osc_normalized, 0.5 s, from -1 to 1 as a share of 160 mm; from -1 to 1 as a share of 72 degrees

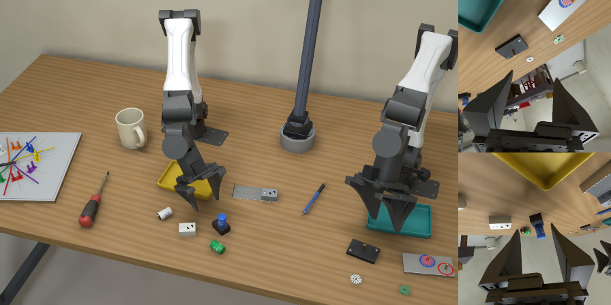R 352 -126 53, 28 56 -78, -83 55 9, 57. L 310 300 111, 60 -5 -80, 58 71 39, 75. Camera 1179 331 1054, -68 -32 -67, -39 92 -4

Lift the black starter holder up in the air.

[0.090, 0.091, -0.050, 0.011, -0.054, 0.017, -0.44, 0.000, 0.000, 0.000, 0.000, 0.000, 0.000, -1.00]
